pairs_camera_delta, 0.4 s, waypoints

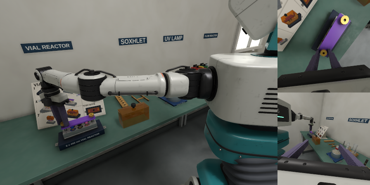R 571 -105 776, -99 7 12, 8 -43 90, 128. L -390 157 656, 5 91 40, 93 10 -34, 35. Base. Camera 1331, -5 -91 -41

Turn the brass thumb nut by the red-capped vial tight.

R: position x=+0 y=+1 z=+0 rotation rx=+0.0 ry=+0.1 rz=+0.1 | L: position x=+0 y=+0 z=+1 rotation rx=-2.4 ry=-45.0 rz=-20.1 | base forward=+0 left=+0 turn_left=+0.0
